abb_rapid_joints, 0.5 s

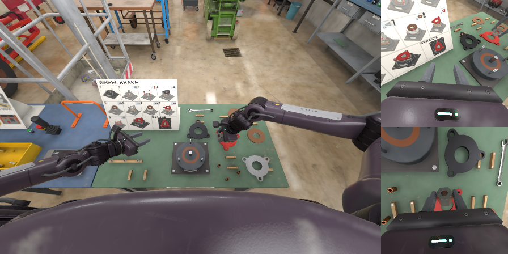R joints 74 52 -101 104 -52 -14 -140, 470 -160 78, 18 23 -96, 98 7 20, 41. L joints -5 87 -44 123 4 -5 -120, 430 228 137, 64 -50 -59, -62 -79 0, 46. Torso joints 889. Base. Head 0 57. Camera 125 1 707, 54 0 -84, 0 -100 0
T_ROB_R: MoveAbsJ [73.7,51.5,-100.6,103.7,-51.6,-14.4,-139.5], vmax, fine, tool0;
T_ROB_R: g_MoveTo 41.2;
T_ROB_L: MoveAbsJ [-4.5,87.2,-43.7,123.5,4.0,-5.1,-119.8], vmax, fine, tool0;
T_ROB_L: g_MoveTo 45.9;
Set_torso [889.5];
Set_base [0.0,0.0,0.0];
Set_head [-0.1,57.2];

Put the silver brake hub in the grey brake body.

T_ROB_R: MoveAbsJ [64.4,59.5,-97.4,113.5,-33.0,-12.0,-134.4], vmax, fine, tool0;
T_ROB_R: g_MoveTo 31.3;
T_ROB_L: MoveAbsJ [-4.5,87.1,-43.7,123.4,4.0,-5.1,-119.8], vmax, fine, tool0;
Set_base [-0.2,0.1,0.0];
